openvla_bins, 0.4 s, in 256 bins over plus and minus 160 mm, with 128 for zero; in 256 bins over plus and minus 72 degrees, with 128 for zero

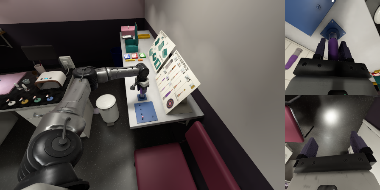R 443 702 214, 0 70 72, 43 65 -63, 94. L -4 -35 842, -1 70 72, -67 -53 51, 39. Base. Head 65 46. Camera 663, 0 -69 -72

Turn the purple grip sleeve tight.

128 128 128 128 128 128 255 128 128 128 128 92 91 107 128 128 128 128 128
